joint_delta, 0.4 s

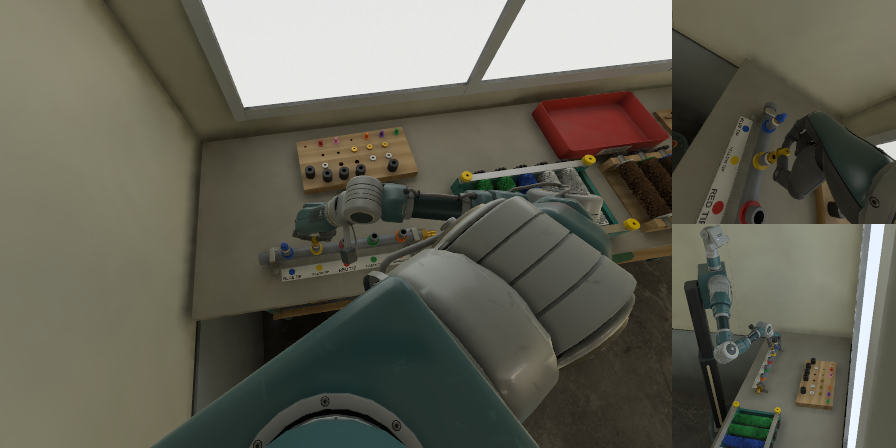R joints -9 56 -30 130 40 -50 -3, 328 -127 128, 2 -1 -100, 64 77 0, 2, tips 18 34 106, 19 57 108, 6 45 64, -10 43 57, -22 41 52. Torso joints 907. Base. Head -34 66. Camera 100 -38 755, 34 -23 -91, -57 -82 0

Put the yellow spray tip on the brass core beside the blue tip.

R498491492484495510493498t500502499i501496498m500500500r500500500l500500500 B500500500
